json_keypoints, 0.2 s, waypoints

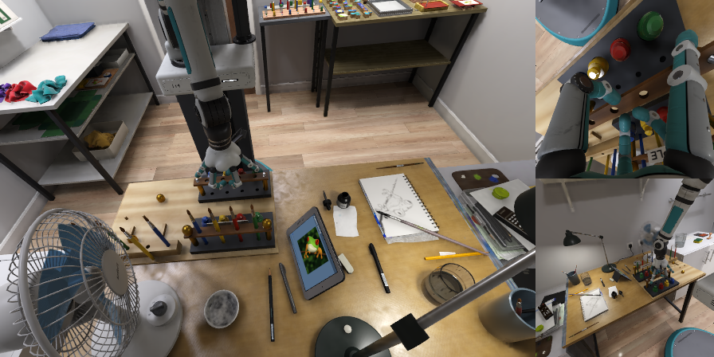R 463 108 90, 3 -5 -100, 100 0 3, 25, tips 0 -22 131, 100 -32 140, 11 16 132, -11 16 131, -97 -31 142. Base. Camera 964 244 668, -65 -2 -76, 6 100 -7
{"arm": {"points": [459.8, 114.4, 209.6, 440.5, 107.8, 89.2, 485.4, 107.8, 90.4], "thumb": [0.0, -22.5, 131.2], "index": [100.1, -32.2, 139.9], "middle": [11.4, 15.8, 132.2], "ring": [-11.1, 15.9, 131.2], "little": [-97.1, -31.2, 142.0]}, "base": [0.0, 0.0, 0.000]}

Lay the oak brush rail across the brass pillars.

{"arm": {"points": [459.6, 113.5, 209.5, 437.6, 107.8, 88.9, 488.4, 108.0, 90.4], "thumb": [0.0, -26.8, 131.0], "index": [102.1, -32.7, 138.6], "middle": [14.3, 19.5, 132.1], "ring": [-14.0, 19.6, 131.1], "little": [-99.5, -31.7, 140.7]}, "base": [0.0, -0.2, 0.000]}
